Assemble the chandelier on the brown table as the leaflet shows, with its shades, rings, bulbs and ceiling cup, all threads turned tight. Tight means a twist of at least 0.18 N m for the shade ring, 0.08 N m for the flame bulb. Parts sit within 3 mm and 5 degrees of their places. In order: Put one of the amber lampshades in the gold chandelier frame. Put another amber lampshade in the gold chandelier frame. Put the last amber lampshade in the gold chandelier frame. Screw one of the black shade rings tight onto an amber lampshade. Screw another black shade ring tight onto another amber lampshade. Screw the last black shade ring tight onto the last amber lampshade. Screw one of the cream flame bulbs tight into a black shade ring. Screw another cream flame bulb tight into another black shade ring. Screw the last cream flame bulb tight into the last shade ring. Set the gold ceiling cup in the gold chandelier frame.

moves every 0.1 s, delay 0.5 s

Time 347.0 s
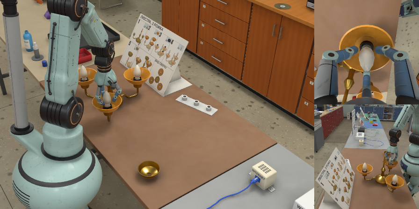C535 R442750615500600500400500505042t500471647i525515647m475515646e425621562

R500501500500541500500t500516493i480489489m516490490
R500500500500550500500t500514494i482491491m514491492
R500500500499553500500t500514494i481490490m515491492
R500500500499555500500
R500500501500554500500
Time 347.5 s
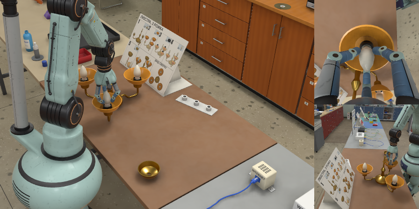C535 R442751615500600500406500534030t500477647i520511647m480512647e425621562

R500500500500554500500
R501500500500554500500
R501500500500555500500
R500500500500555500500
R500500500500554500500
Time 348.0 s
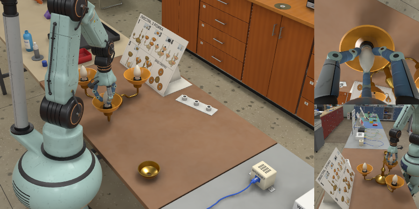C535 R442751615500600500477500597029t500477647i519511647m480511646e425621562

R500500500500554500500
R500500500500554500500
R500500500500554500500
R500500500499554500500
R500500500499555500500
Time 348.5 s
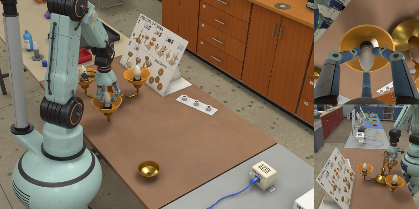C535 R442751615500600500577500563029t500477647i519511647m480511646e425621562

R500500500500555500500
R500500500500554499500
R500500500500553500500
R500500500500548500500t500510496i486494494m509492495
R501500500500542500500t500510496i485494494m509490495
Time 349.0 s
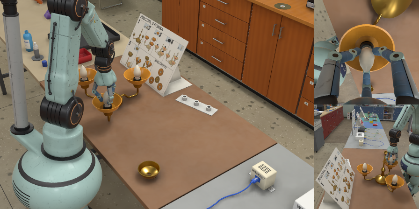C535 R442751615500600500597500477029t500478647i519511647m480511646e426621562

R500500500500536500500t500512495i482496492m510487493
R500500500499531500500t500513494i479498491m510483492
R500500500499526500500t500514493i479501491m510479491
R500500500500521500500i481503493m509477491
R500500500500512500500i483505494m509475491
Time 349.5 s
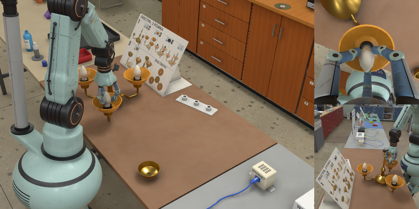C535 R442751616500600501534501406029t500478646i521505646m483516646e426621562

hold
Ri486506495m509474490
R500500501500501499500
hold
Rt500514494i489502497
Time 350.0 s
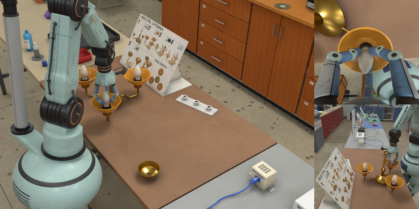C535 R442751615500600500499500400026t500478646i515506644m482519646e426621562

Rt500511496i493500498m511482493
Rt500504498i497500499m503494498
Rt500499500i501500500m499500500
Rt500497500i503502500m497501500
Rt500495500i504502500m495501500
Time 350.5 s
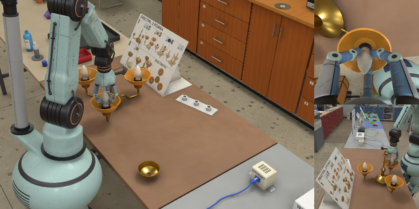C535 R442751615500600500498500400029t500477646i514509645m481520646e425621562

Rt500492500i512507501m492500500
Rm491498500
Ri508504501m496496500
Ri504501501
Rt500499501
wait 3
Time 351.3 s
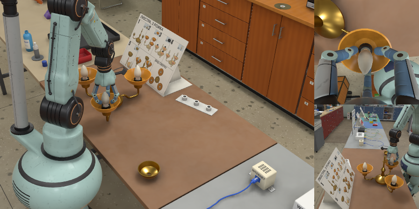C535 R442751616500600500498500400047t500469646i525516645m471519646e426621562

R500493500500499500500t500494499i506504500m495502500
R500484500500498500500t500482499i516510500m485508500
R500472500500496500500t500472500i525515500m475514500
R503463500500494501500i521512500
R516463500500493501500
R532467500500492500500
R544482501499492500500
R550496501499493500500t500499500
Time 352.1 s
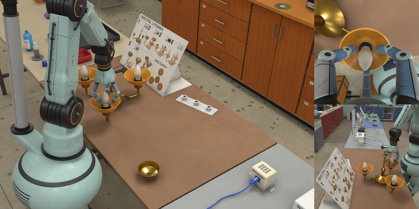C535 R442746616500600500500500400070t500456646i537521647m463521647e423620556

R554505499500493500500
R553509495500492499500
R549513486500492499500
R544516477500492499500
R535518466500492498500
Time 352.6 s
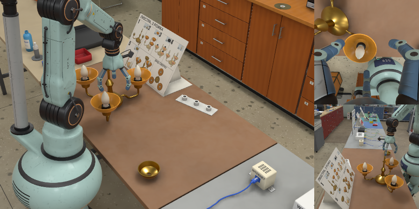C535 R457730615499600500514500401107t500439647i553531647m447531647e423619553

R525519458500492498500
R515519452500493499500
R509519449499493499500
R504518448499492499500
R500517448499492499500
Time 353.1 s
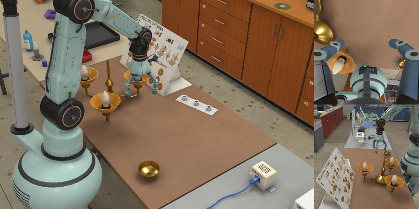C535 R484737608499600500528501404108t500438647i553531646m447531647e433622560

R498517447499492499500
R498517448499492499500
R498517448499492500500
R498518449499493500500
R498519450499493500500
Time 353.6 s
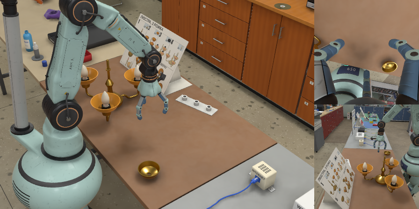C535 R490746581499600501542501409108t500438647i553531646m447531647e434622555

R497520450499492500500
R498520455498493499500
R498519463498494499500
R499517476499495500500
R499514486499497500500
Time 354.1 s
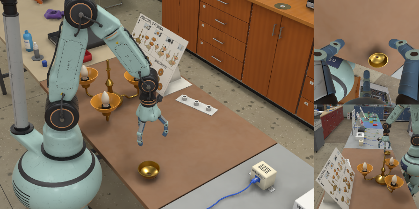C535 R490756553500600501555501416108t500438647i553531646m447531647e440622551

R499508494
hold
hold
hold
R502506500t500505500i496498500m504498500
